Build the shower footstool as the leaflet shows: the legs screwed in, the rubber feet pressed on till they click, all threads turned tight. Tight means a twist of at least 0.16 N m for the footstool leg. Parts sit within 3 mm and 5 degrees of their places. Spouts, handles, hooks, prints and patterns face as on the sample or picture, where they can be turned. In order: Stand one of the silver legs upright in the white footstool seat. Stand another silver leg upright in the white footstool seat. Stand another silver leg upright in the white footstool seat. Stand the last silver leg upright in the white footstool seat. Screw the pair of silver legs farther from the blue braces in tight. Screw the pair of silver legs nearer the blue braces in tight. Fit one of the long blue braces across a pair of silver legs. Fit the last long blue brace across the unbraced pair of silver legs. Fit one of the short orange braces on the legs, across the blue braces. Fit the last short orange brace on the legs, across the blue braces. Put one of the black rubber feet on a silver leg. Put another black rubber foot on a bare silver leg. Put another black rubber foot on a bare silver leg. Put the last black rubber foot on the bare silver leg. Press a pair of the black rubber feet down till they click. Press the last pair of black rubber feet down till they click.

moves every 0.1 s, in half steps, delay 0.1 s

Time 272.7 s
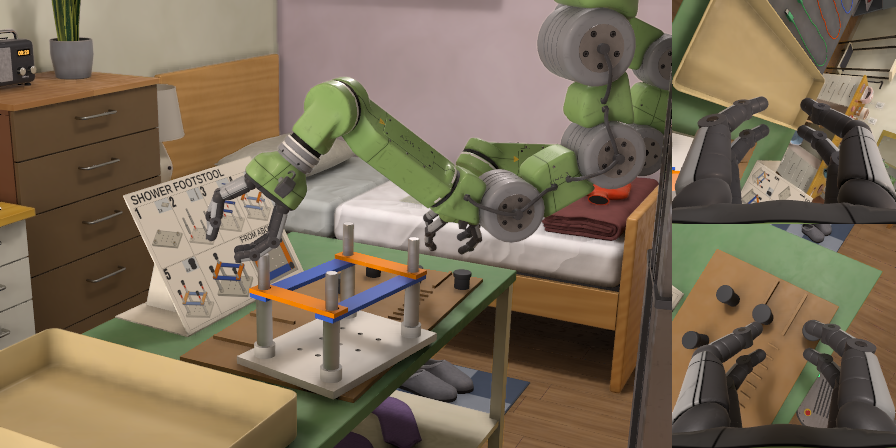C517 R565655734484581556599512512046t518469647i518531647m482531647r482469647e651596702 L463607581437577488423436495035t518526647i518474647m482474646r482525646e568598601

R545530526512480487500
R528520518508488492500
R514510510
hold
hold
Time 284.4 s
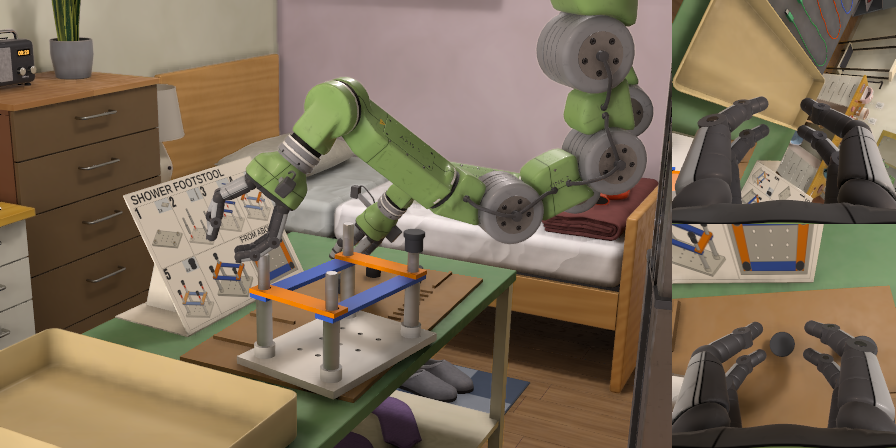C517 R510663733445578530548500588046t518469647i518531647m482531647r482469646e620615701 L463607581437577488423436495035t518526647i518474647m482474646r482525646e568598600

R499504502e496488501 Le504488501
R498512501
R491522502
R489536501
R487538503
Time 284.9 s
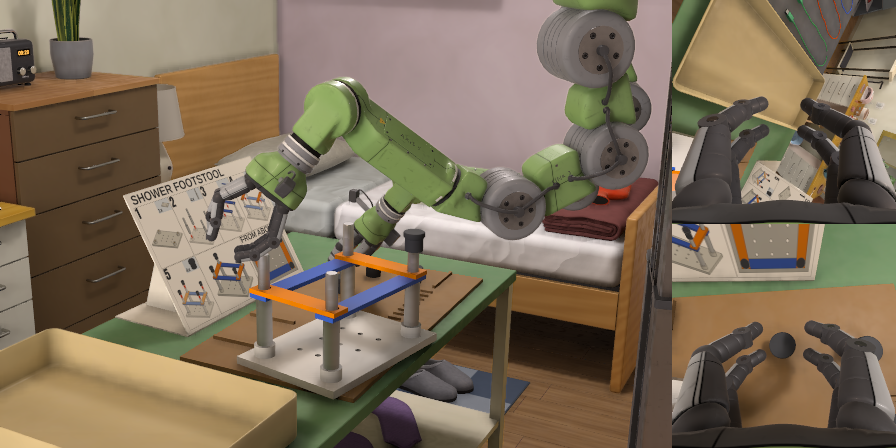C517 R508666733445578531549500587046t518469647i518531647m482531647r482469646e619614701 L463607581437577488423436495035t518526647i518474647m482474646r482525646e569597601

R488538505
R492530506
R495518505
R499510502
hold
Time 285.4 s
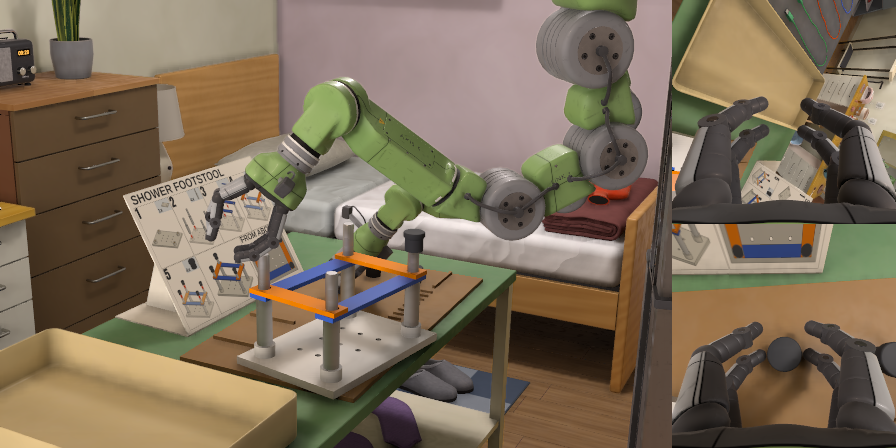C517 R505675734445578530549500587046t518469647i518531647m482531647r482469646e615615702 L463607581437577488423436495035t518526647i518474647m482474646r482525646e569597601

hold
hold
Rt500505500i500494500m500494500r500505500
Rt500511500i500489500m500489500r500511500
Rt500503499i500495499m500495499r500504499
Rt500508498i500487497m500487497r500513497
